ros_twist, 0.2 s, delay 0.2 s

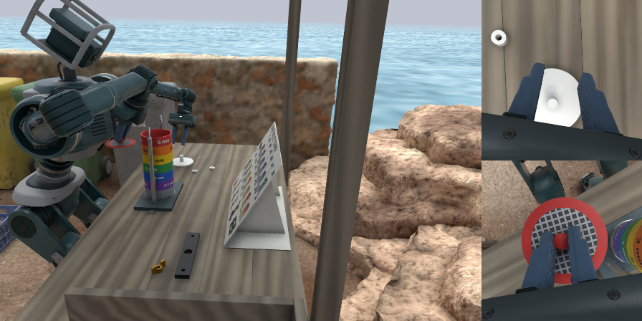R 226 -128 269, -47 14 -87, 29 96 0, 15. L 309 295 114, -12 -50 -86, -97 23 0, 36. Base. Camera 645 -1167 613, -4 93 -37, 100 5 2

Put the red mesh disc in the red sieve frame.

right_twist: {linear: {x: 0.130, y: 0.204, z: 0.029}, angular: {x: -0.01, y: 0.01, z: 0.06}}
right_gripper: {position: 0.000}
left_twist: {linear: {x: 0.008, y: 0.042, z: -0.046}, angular: {x: 0.02, y: 0.00, z: -0.02}}
left_gripper: {position: 0.036}
cmd_vel: {linear: {x: 0.000, y: 0.000}, angular: {z: 0.00}}
